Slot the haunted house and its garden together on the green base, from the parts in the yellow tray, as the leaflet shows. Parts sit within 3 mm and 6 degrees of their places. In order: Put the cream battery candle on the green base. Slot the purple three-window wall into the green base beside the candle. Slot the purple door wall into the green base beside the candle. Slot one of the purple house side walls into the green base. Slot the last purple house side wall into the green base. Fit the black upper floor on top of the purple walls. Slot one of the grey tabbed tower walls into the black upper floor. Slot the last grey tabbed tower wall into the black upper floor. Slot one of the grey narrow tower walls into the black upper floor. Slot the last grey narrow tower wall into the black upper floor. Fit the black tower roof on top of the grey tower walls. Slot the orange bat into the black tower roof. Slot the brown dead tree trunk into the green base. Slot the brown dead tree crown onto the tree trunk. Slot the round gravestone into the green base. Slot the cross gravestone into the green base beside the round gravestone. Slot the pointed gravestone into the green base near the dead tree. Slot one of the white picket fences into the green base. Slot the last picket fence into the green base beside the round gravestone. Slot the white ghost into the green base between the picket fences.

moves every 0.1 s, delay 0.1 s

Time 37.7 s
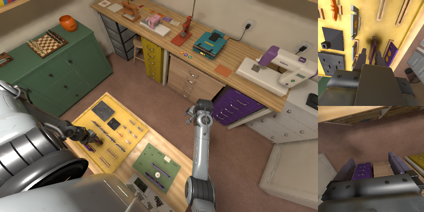C566 R552691309500600500422500563094e535639220 L372735285500600500438500422028e362590298 E539566

L477515510
L489513505
L496506502
hold
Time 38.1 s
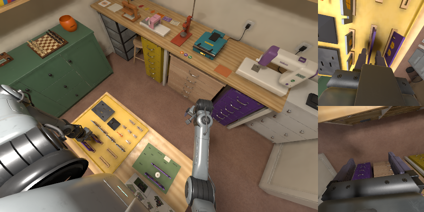C566 R552691309500600500422500563094e535639220 L363740289500600500437500422028e362594296 E539566

hold
hold
L501511500
L501521500
L502522499
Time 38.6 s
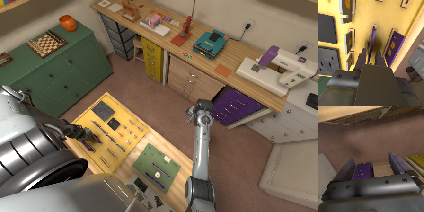C566 R552691309500600500422500563094e535639220 L363742289500600500437500422028e362596295 E539566

L500517500
L500509501
L500503500
hold
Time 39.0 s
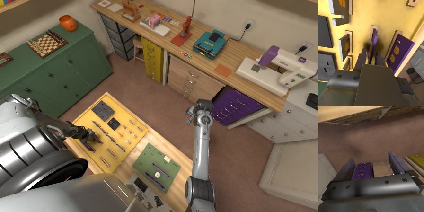C566 R552691309500600500422500563094e535639220 L363749289500600500437500422028e364604292 E539566

L500500500500500500472
hold
hold
hold
hold
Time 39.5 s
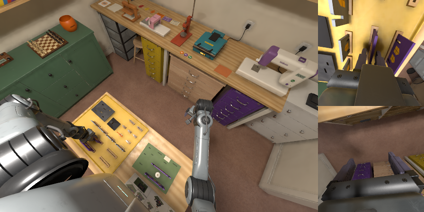C566 R552691309500600500422500563094e535639220 L363749289500600500437500422020e364604292 E539566

hold
L500501499
hold
hold
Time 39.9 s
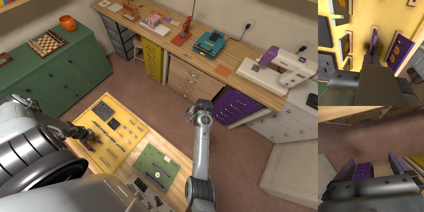C566 R552691309500600500422500563094e535639220 L363749289500600500437500422005e364604292 E539566

L500489499
L501475499
L502462500
L507455497
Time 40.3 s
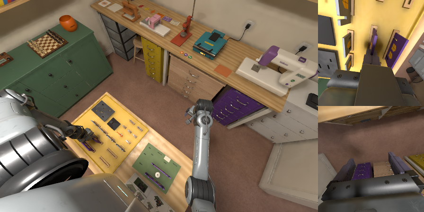C566 R552691309500600500422500563094e535639220 L364739289499600500437500422005e362594296 E539566

L518456490500498499500
L530463484500494499500
L539473479500491500500
L543481477500489500500
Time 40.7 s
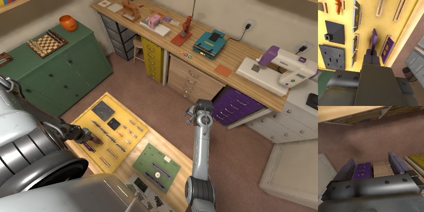C566 R552691309500600500422500563094e535639220 L375723282500600500443500418005e363581302 E539566

L546488476500487499500
L547492475500486500500
L548495475500485500500
L548497475500484500500
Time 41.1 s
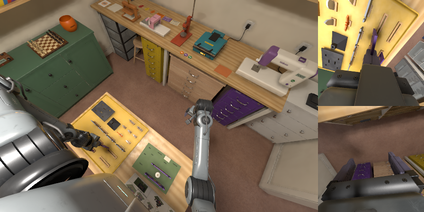C566 R552691309500600500422500563094e535639220 L396719271500600500462500407005e362585300 E539566

L548498475500483500500
L548498474499483499500e504531491
L547497475499482499500
L546497476500482500500
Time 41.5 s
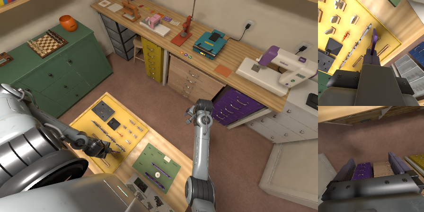C566 R552691309500600500422500563094e535639220 L414718262500600500484500401005e363594297 E539566

L546498475500482500500
L545498476500482500500
L546497477500482500500
L545497476500482500500
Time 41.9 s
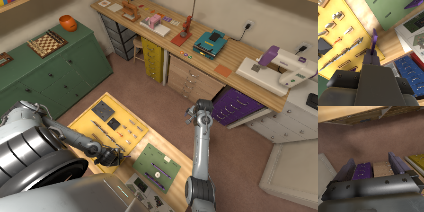C566 R552691309500600500422500563094e535639220 L437716250500600500516500401005e368616286 E539566

L545498475500481500500
L545498475500482500500
L547497476500482500500
L547497476500482500500
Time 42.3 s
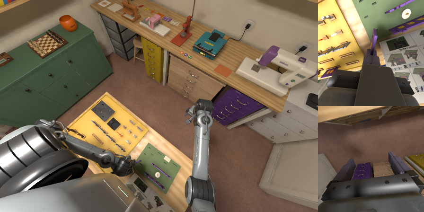C566 R552691309500600500422500563094e535639220 L454716240500600500540500408005e374629276 E539566

L547497475500483500500
L547497475500483499500
L547498475500484499500
L547498475500485500500
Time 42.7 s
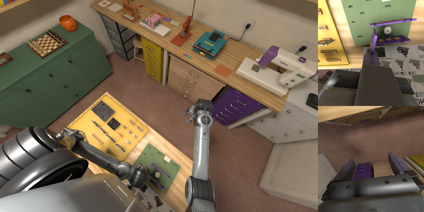C566 R552691309500600500422500563094e535639220 L478714228500600500565500424005e397646267 E539566

L548499475500486500500
L547501475500487500500
L546505476500488500500
L542510478499491500500
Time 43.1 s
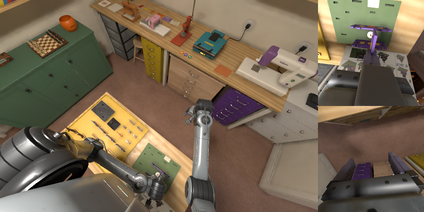C566 R552691309500600500422500563094e535639220 L496715218500600500578501437005e414652260 E539566

L529516485499495499500
L515520492500498499500
L505515497
L502507499
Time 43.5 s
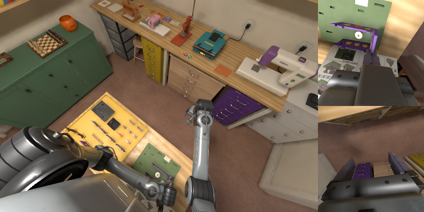C566 R552691309500600500422500563094e535639220 L507722212500600500582500443005e427654251 E539566

hold
L499501500
hold
hold
L500502501
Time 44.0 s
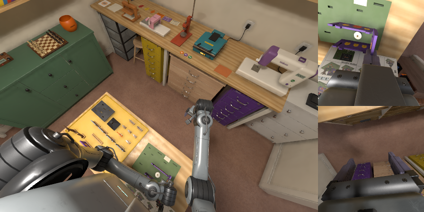C566 R552691309500600500422500563094e535639220 L507723212500600500582500442005e427654251 E539566

L500504502
L500507502
L500510501
L500514500
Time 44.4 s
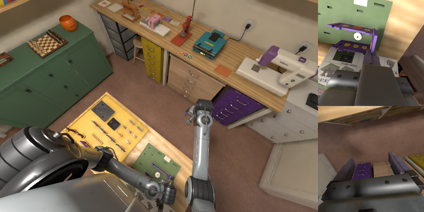C566 R552691309500600500422500563094e535639220 L507725212500600500582500442005e427654251 E539566

L500517500
L500519500
L500519500
L500515499
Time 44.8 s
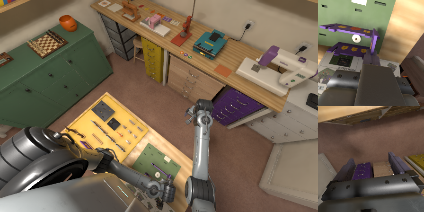C566 R552691309500600500422500563094e535639220 L507733212500600500582500442005e428654249 E539566

L500511500
L500512500
L500516500
L499518500
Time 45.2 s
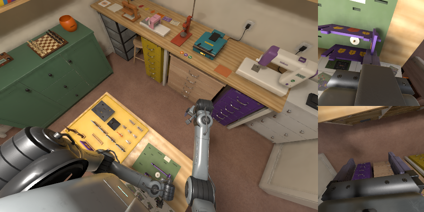C566 R552691309500600500422500563094e535639220 L507740212500600500582500442005e429654246 E539566

L500517500
L500512500
L500507500
L500503500
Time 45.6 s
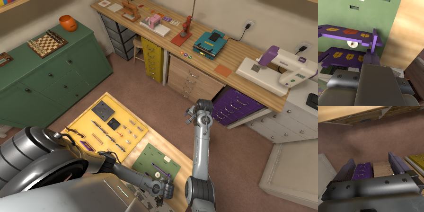C566 R552691309500600500422500563094e535639220 L507746212500600500582500442005e431654245 E539566

hold
hold
L499501500500500500513
hold
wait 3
